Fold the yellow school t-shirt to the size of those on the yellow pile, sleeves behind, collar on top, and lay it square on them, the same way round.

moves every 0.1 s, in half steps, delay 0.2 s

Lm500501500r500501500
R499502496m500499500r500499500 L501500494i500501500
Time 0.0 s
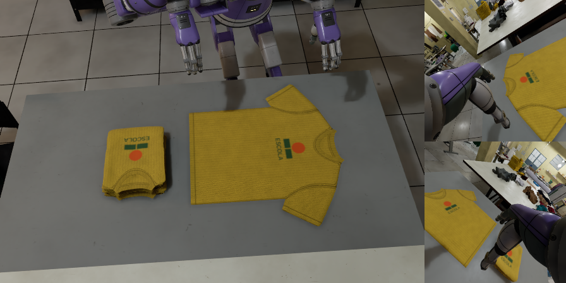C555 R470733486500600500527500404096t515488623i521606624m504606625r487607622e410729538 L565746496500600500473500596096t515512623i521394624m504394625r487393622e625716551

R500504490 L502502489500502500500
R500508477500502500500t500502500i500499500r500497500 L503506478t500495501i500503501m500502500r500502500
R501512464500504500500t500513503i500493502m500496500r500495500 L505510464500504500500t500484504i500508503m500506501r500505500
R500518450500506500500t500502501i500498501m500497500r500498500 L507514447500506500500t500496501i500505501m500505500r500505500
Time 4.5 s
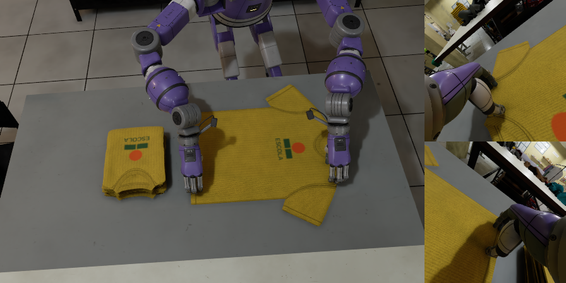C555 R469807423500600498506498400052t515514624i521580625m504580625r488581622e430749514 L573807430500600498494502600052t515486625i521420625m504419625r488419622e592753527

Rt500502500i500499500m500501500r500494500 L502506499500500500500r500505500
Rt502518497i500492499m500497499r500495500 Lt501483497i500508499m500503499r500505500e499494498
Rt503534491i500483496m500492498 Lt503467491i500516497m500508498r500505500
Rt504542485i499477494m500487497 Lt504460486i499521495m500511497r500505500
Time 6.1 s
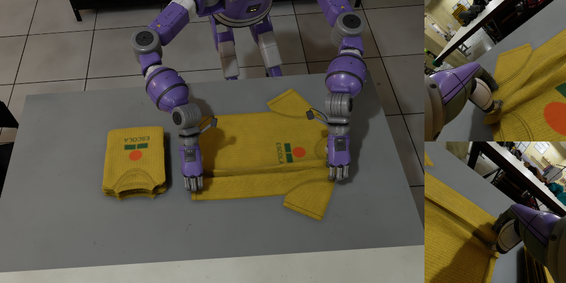C555 R469807423500600497505497400031t515525624i521572626m504571625r488571622e430749514 L574807429500600497494503600032t515476624i521428625m504430625r488429622e592752527

Rt500505500i500493500 Lt500494500i500506500
Rm500494500 Li500507500
Rt501517495i499490497m500495498r500494500 Lt501490498i500506499m500502499r500505500
Rt503531489i499482494m500491497r500494500 Lt503474492i500514496m500507498r500505500
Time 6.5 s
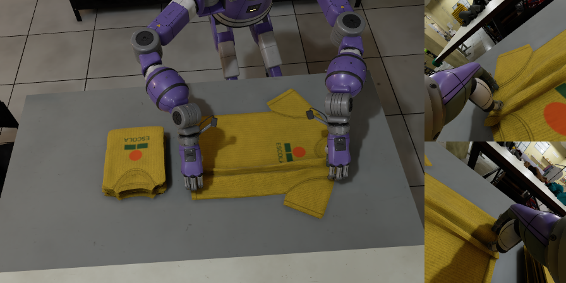C555 R469807424500600498505498400025t515527625i521566626m504566626r488566622e430749514 L574807430500600498494502600026t515474625i521433626m504434625r488434622e592752527

Rt503529488i499483494m500492497 Lt504464485i499520493m500511496r500505500
Rt501513495i500492498m500496499r500497500 Lt502476490i499514495m500508497
Rt500504499i500495499r500498500 Lt501491497i499507498m500504499r500503500
Rt502515494i500488496m500496499r500498500 Lt502482491i499514495m500506499r500503500
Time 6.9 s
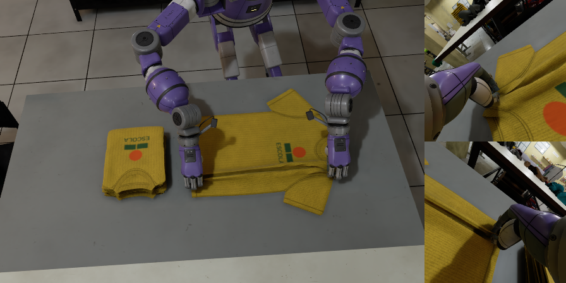C555 R469808423500600498506498400000t516544620i521558624m504559623r488560622e430749514 L574808429500600498494502600000t517455620i521442623m504442623r488439622e592752527

Rt504527485i499480492m500491497r500497500 Lt504474485i500520492m500509497r500503500
Rt504529483i499479491m500490497r500497500 Lt504472484i500521491m501510496r500503500
Rt504529482i499478490 Lt503472483i498522490m501510496r500503500
Rt505530482i500477489m501491496r500497500 Lt503475485i492520491m501508497r500504500
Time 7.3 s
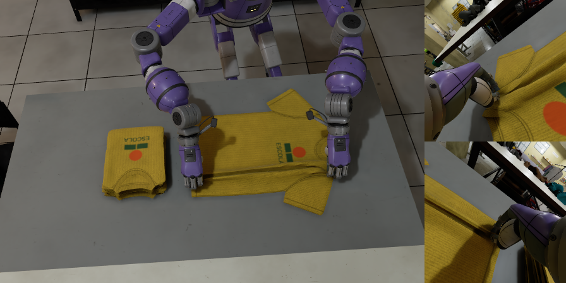C555 R469808424500600497506497400000t516544621i519558624m504557623r488557622e430749514 L574808429500600497494503600000t518451619i528443624m504446622r488443622e593752527

Rt506531482i501476489m501491496 Lm500509496
Rr500498500 Lt505475485i495522490m500510496r500503500
Rm501490495r500498500 Lt505475484i495523489
Rt504531481i497475489m501489495 Li496524489m501510496r500502500
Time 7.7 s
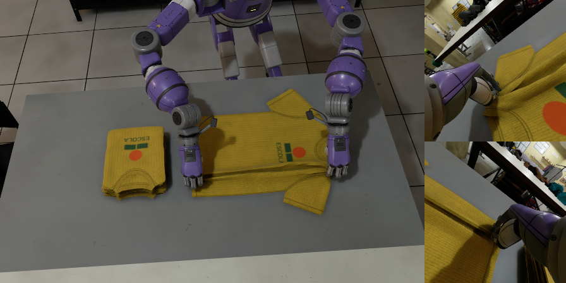C555 R469808424500600497505497400000t517545621i523558625m504557624r488554622e430749514 L573808429500600497494503600000t515450619i523443625m503446623r488447622e592752527

Lt506474483m502511495
Li497525488
Ri498475488m500489495r500499500 Lt506473483r500501500
Lm501511495
R499502498t505532481i498474488 L500502500i497525488
R497496500 L500496500r500501500
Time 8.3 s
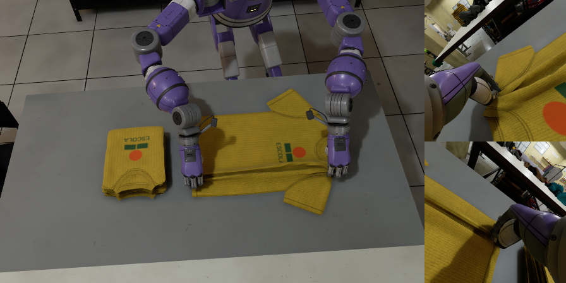C555 R469808423500600497506497400000t515545621i520558625m504556624r488552622e430749514 L574808429500600497494503600000t515450619i522443625m504446624r488449622e593752527

R498486501500500500500 L500486500i497526487m501512494
R500472500t505532480m501488494r500499500 L500472500t506472482
R502458499497500500500i498473487 L500458500497500500500
R500450500496500501500t505533480e494478502 L500450500496500501500
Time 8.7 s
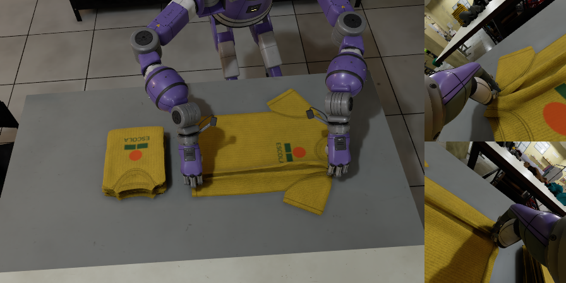C555 R468804424500600497506497400000t516545621i522558626m504556624r488552622e429748514 L574805429500600498494502600000t515450620i523443625m505446624r488450622e593750527

R500446500496500501500e490476507 L500446500496500501500
R500444500494500499500e490480507 L500444500494500499500
R500444500494500499500m499487494 L500444500494500499500
R500444497493500498500 L500444497493500500500
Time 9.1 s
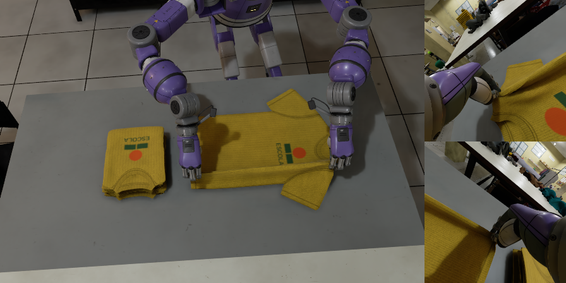C555 R469793423500600493506493400000t516546621i521559626m505557625r488551622e427744515 L574793429500600494494506600000t516450620i522443626m506446624r488450622e597745528

R500444497492500499500 L500446497492500499500
R499444496490500500500r500499500 L501444494489500498500
R501446494490500500500t506533479i499472486 L501446494490500500500
R501452494489500498500 L501450494490500500500m499512494
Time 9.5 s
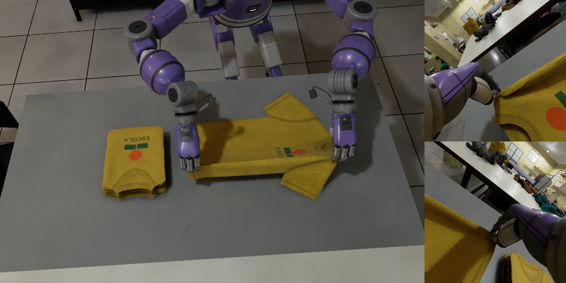C555 R469780423501599487506487401000t515546621i521559626m503556625r488551622e426741516 L574781428501599487494513599000t516450620i522442626m506446625r488450622e600740529

R501460494490500500500 L502460496490500500500e511480504
R500474497493500500500 L500474497493500500500i498523488
R502484499 L499484498496500501500r500501500
R499492498497500500500 Lt506473482
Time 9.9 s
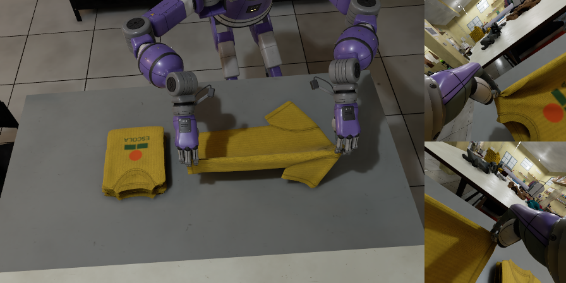C555 R469772421501598480506480402000t515546621i521559626m503556625r488550622e425739517 L574772427501598480494520598000t515449620i521446625m503447624r488450622e602736530

L500498500499500498500
R500502500
hold
hold
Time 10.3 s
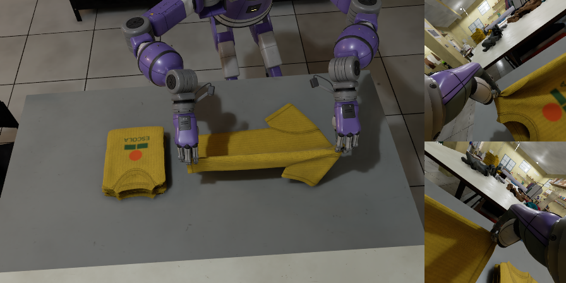C555 R469771421501598479506479402000t515546621i521559626m503556625r488550622e425739517 L574771427501598479494521598000t515449620i521446625m503447624r488451622e602736530

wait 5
R500496500 L500498500
R500494500 L500494500
R500488500497500500500 L500488500497500500500
R500484500 L503482500
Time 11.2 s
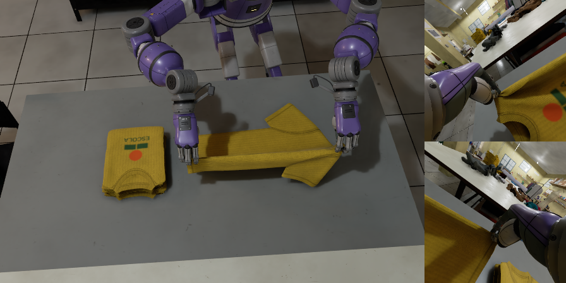C555 R469770421501598479506479402000t515546621i521559626m503556625r488550622e425739517 L574771427501598479494521598000t515449620i521446625m503447624r488451622e602736530

R500476500494500499500 L503476500496500501500
R503470500494500499500 L503470500493500500500
R503466500493500500500 L502466499492500499500
R503460498490500500500 L503462498492500499500
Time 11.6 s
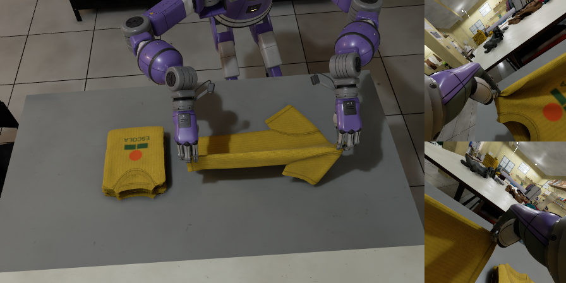C555 R469766421501597476506476403000t515546621i521559626m503556625r488550622e424738518 L574766427501597476494524597000t515449620i521446625m503447624r488451622e604734531

R502454496489500498500 L505456496489500498500
R504450495487500500500 L504450495487500500500
R505448494486500498500e502484499 L505448494487500500500e506476508
R506448491486500498500e500484503 L506448491486500498500
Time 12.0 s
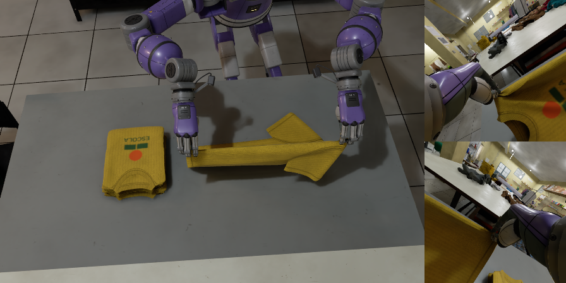C555 R470755420502595467506467406000t515546621i521559626m503556625r488550622e424736518 L575755426502595467494533594000t515449620i521446625m503447624r488451622e605731532

R506450491484500499500 L506448491484500499500
R506452488484500499500 L504450489484500499500
R506450488482500499500 L506450488482500499500
R506452488482500499500 L506454488482500499500
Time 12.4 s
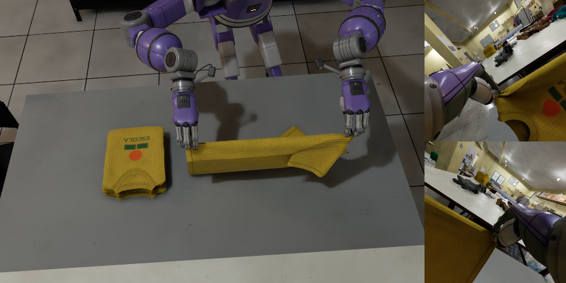C555 R471745418502591458505458409000t515546621i521559626m503556625r488550622e425733518 L576745424502591458495542591000t515449620i521446625m503447624r488451622e606727533

R506454488484500499500 L507454487483500498500
R507454487483500498500 L508454484483500498500
R507454482482500499500 L507454482482500499500
R507456480482500499500 L505456481480500500500
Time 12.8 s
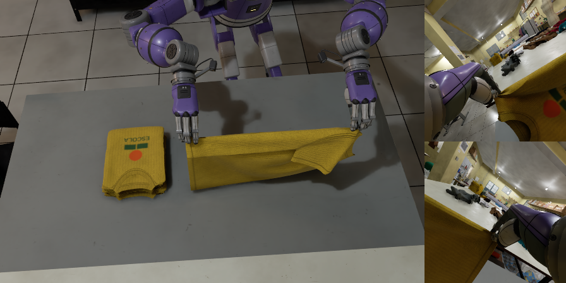C555 R472734414503585447505447415000t515546621i521559626m503556625r488550622e426732517 L577735420503585447495553585000t515449620i521446625m503447624r488451622e605725533

R509458478480500497500 L509458478480500500500
R508460474479500499500 L509460476480500497500
R508462471480500500500 L508460471480500497500
R508464471480500500500 L507462470479500499500
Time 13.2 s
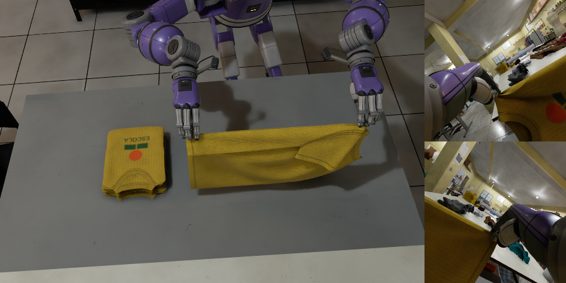C555 R474724409504576435504435424000t515546621i521559626m503556625r488550622e429731515 L579725415503576435495565576000t514449620i521446625m503447624r488451622e603725532

R508466471480500497500 L510468470482500499500
R508472474483502498500 L509474473484500499500
R506478475484502499500 L507476477484500499500
R506480478487500500500 L504480479486500498500
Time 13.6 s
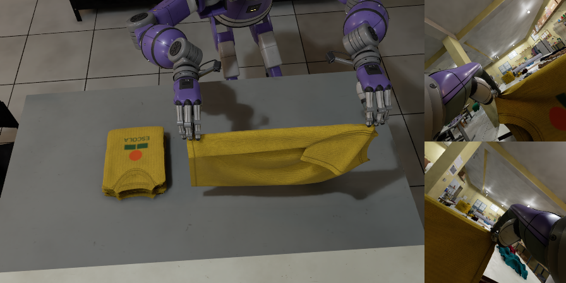C555 R476716403505566425504425434000t515546621i521559626m503556625r488550622e433731512 L581717408504566425496575566000t514449620i521446625m503447624r488451622e597724529

R503484485490500500500 L504484482489500498500
R503486488492500499500 L505486486492498499500
R501492492494500499500 L504492492496498501500
R502496496497500500500 L501496494496500501500
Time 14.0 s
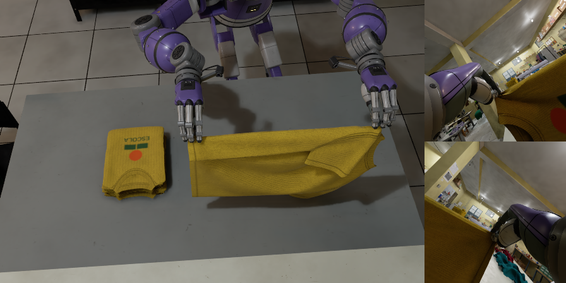C555 R477712398504559420504419441000t515546621i521559626m503556625r488550622e436732510 L582712404504559419497581559000t514449620i521446625m503447624r488451622e591724528

R500498497497500500500
Rm502487494
hold
hold
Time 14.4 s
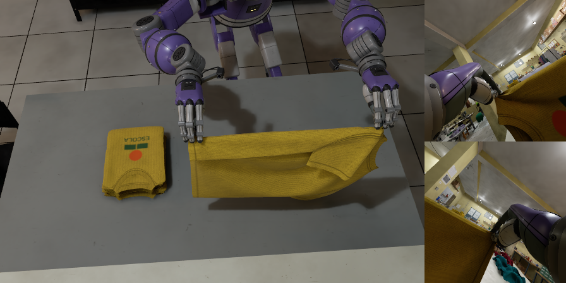C555 R477711397505557418503418443000t515546621i521559626m503556625r488550622e436732509 L582711403505557418497582557000t514449620i521446625m503447624r488451622e590724527

hold
hold
hold
hold
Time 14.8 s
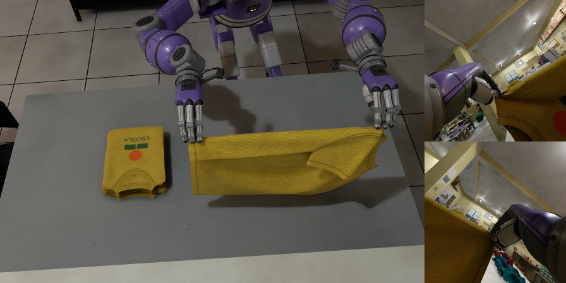C555 R477711397505557418503418443000t515546621i521559626m504556625r488550622e436732509 L582711403505557418497582557000t514449620i521446625m503447624r488451622e590724527

hold
hold
hold
hold
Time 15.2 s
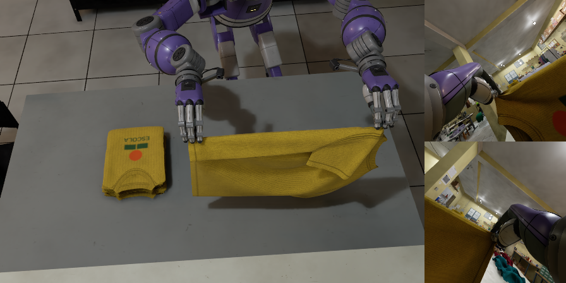C555 R477711397505557418503418443000t515546621i521559626m504556625r488550622e436732509 L582711403505557418497582557000t514449620i521446625m503447624r488451622e590724527

hold
hold
hold
hold
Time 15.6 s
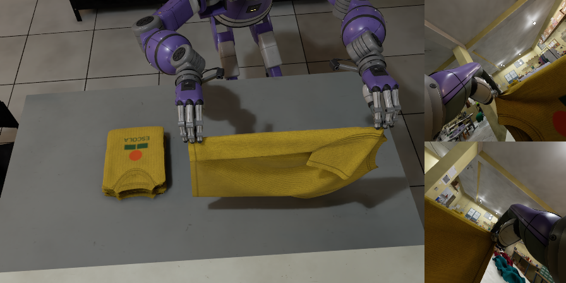C555 R477711397505557418503418443000t515546621i521559626m504556625r488550622e436732509 L582711403505557418497582557000t514449620i521446625m503447624r488451622e590724527

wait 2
R503500500 L502498503
R507500500500498500500 L505498506500498500500
R512500499503496500500 L510500510503496500500
R515500496503494500500 L513500513503494500500
R522498496500494500500 L519498518500492500500e537498515
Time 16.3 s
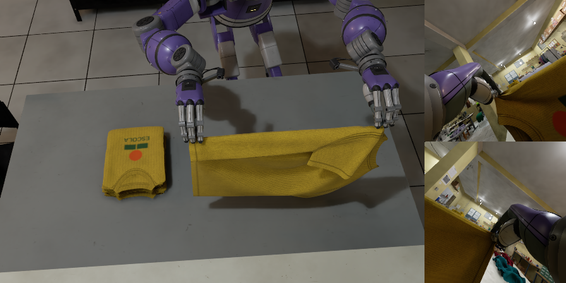C555 R478711397506557418504418443000t515546621i521559626m504556625r488550622e437731509 L583711404505557418496582557000t514449620i521446625m503447624r488451622e592725528

R528498497500492500500 L524500525503492500500
R532500499503490500500 L529500531503490500500
R534500499506488501500 L528502534504488502500
R537500499506486501500 L531502537506488501500
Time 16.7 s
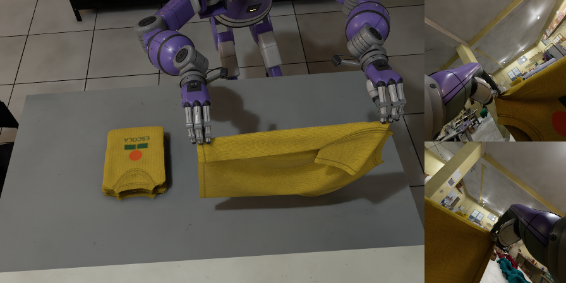C555 R483711396510559420507419442000t515546621i521559626m504556625r488550622e439730508 L588711408510559420492581558000t514449620i521446625m503447624r488451622e601725531

R537500502506486501500 L530500540507488500500
R532502503506488501500 L528500539508488501500
R526500505507490502500e510484497 L522502539507490502500
R520502503507494502500e507482502 L514502537507492502500
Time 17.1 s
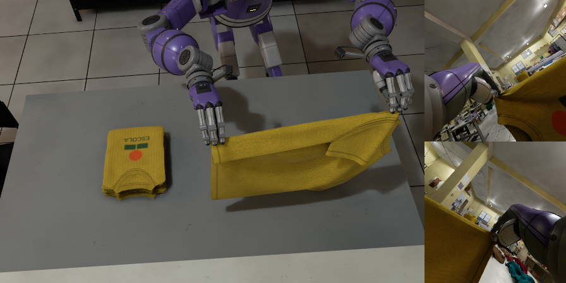C555 R492711396518562424514422439000t515546621i521559626m504556625r488550622e443728506 L594712417517562423487578561000t514449620i521446625m503447624r488451622e610725536

R515502503507496502500 L508504534508494501500
R508506504508496501500 L500506530510498503500
R499506506508498501500 L493508530510500503500
R494516512510500503500 L490514530510500503500e517490515
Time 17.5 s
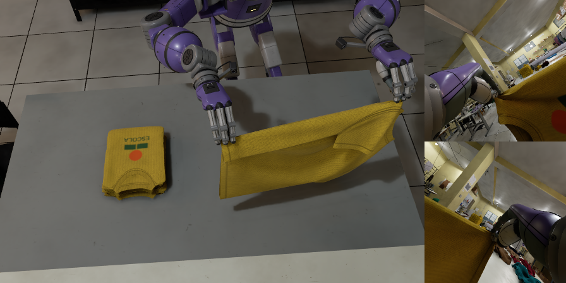C555 R496712397520566428518425436000t515546621i521559626m504556625r488550622e444725506 L597712425520566428482575564000t514449620i521446625m503447624r488451622e616724539

R495522519511500504500 L490520530512500503500e515496513
R492528526514500505500 L492528529514500505500e515500513
R490536530515500503500 L490536530514500505500
R488538534512500503500 L492536529512500503500
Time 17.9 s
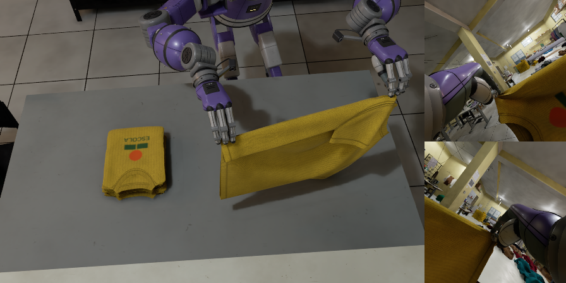C555 R495716400519572433520431431000t515546621i521559626m504556625r488550622e441725508 L595716432518572434480569570000t514449620i521446625m503447624r488451622e619724542

R488540537514500505500 L490540530515500503500
R489542538515500503500i499471486 L493542530515500503500
R490544540515500503500 L491544532514500505500
R489542538512500503500 L492542529512500503500
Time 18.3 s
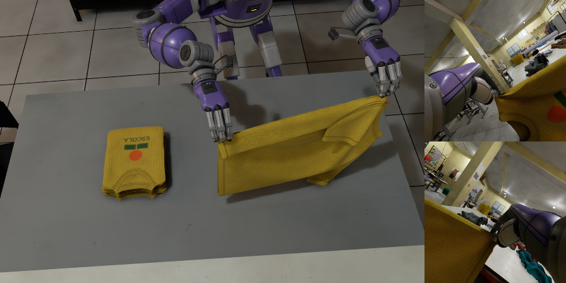C555 R493725408517579441522439424000t515546621i521559626m504556625r488550622e434727511 L593725439517579441479561576000t514449620i521446625m503447624r488451622e623726545

R489538536511500504500 L492538529512500503500
R490534530510500503500 L492534529510500503500
R492528526508500501500 L492530526507500502500
R494524522507500502500 L493524520507500502500e510502510
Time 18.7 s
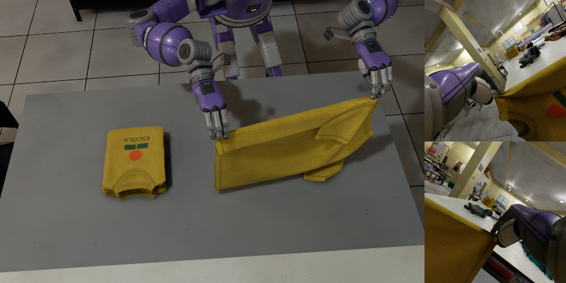C555 R490734417514584448523446419000t515546621i520559626m504555625r488550622e429730515 L592734445514585449477553581000t514449620i521446625m503447624r488451622e626729547

R493520518 L495518516506500501500e507496510
R495518514504500502500 L497516515504500502500
R497514512 L497514512
R499510508503500500500 L498510507503500500500
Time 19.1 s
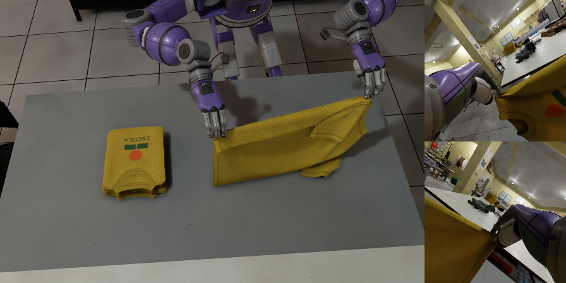C555 R489739422513586451523450417000t515546621i520559626m504555625r488550622e426731517 L590739450513587452477550583000t514449620i521446625m503447624r488451622e628729549

R498504504 L500504503
hold
hold
L500500500
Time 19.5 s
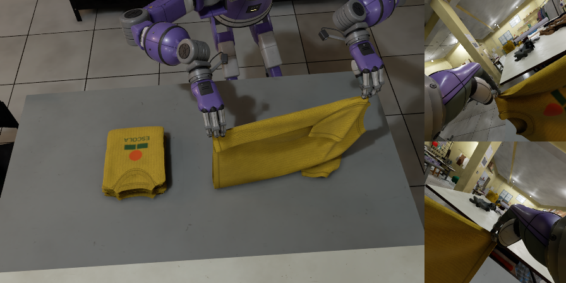C555 R488741423513587453524451416000t515546621i520559626m504555625r488550622e425732518 L590741452513587453476549584000t514449620i521446625m503447624r488451622e628730549

hold
hold
hold
hold
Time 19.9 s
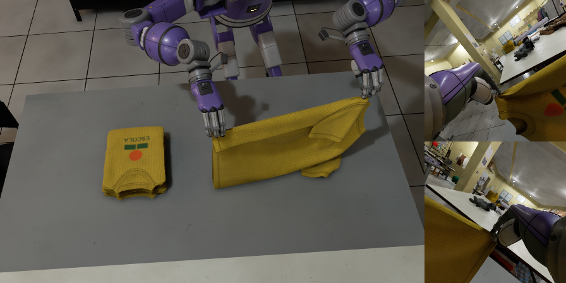C555 R488741423513587453524451416000t515546621i520559626m504555625r488550622e425732518 L590741452513587453476549584000t514449620i521446625m503447624r488451622e628730549

hold
hold
hold
hold
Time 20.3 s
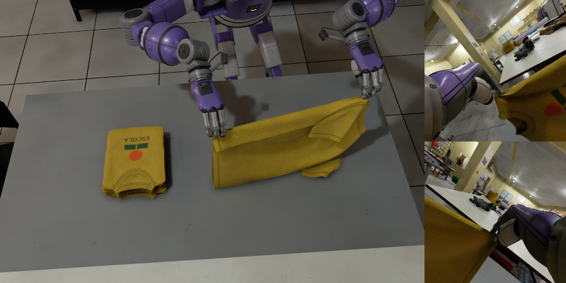C555 R489741423513587453524451416000t515546621i520559626m504555625r488550622e425732518 L590741452513587453476548584000t514449620i521446625m503447624r488451622e628730549

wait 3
R500502503503500500500 L500502503
R499504506 L499504506503500500500
R497508510503500500500 L498508511504500502500
R494512515506500501500 L497510515506500501500
R493516520510500503500 L493518520508500501500
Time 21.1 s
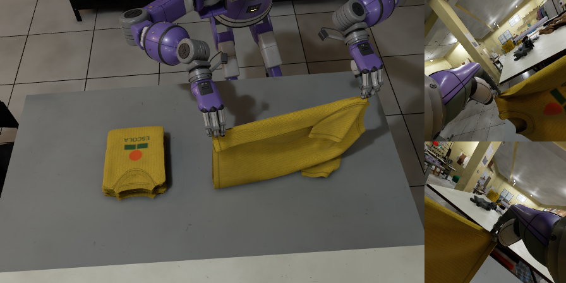C555 R488742424513588454524453415000t515546621i520559626m504555625r488550622e425732518 L590742453513588455476547585000t514449620i521446625m503447624r488451622e628730550

R492520526510500503500 L491522524510500503500
R492524529510500503500 L492524529511500504500
R490528533512500503500 L490528533512500503500
R491530534514500505500 L491530534512500503500
